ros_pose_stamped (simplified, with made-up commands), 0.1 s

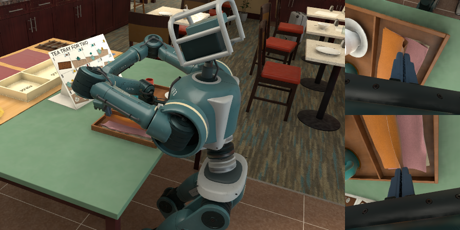R 470 -94 74, 0 -35 -94, 0 94 -35, 2. L 266 -95 76, -1 -35 -94, -1 94 -35, 2. Base. Camera -177 1029 810, 26 -83 -49, -94 -34 8
right_pose: {position: {x: 0.4701, y: -0.0938, z: 0.0745}, orientation: {x: 0.000, y: -0.984, z: 0.175, w: 0.001}}
right_gripper: {position: 0.0017}
left_pose: {position: {x: 0.2662, y: -0.0949, z: 0.0758}, orientation: {x: 0.002, y: -0.984, z: 0.177, w: 0.007}}
left_gripper: {position: 0.0018}
base: {forward: 0.0000, left: 0.0000, turn_left: 0.000}

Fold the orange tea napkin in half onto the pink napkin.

right_pose: {position: {x: 0.4700, y: -0.0817, z: 0.0643}, orientation: {x: 0.000, y: -0.981, z: 0.195, w: -0.001}}
right_gripper: {position: 0.0000}
left_pose: {position: {x: 0.2662, y: -0.0828, z: 0.0656}, orientation: {x: 0.001, y: -0.981, z: 0.196, w: 0.005}}
left_gripper: {position: 0.0033}
base: {forward: 0.0000, left: -0.0001, turn_left: 0.000}
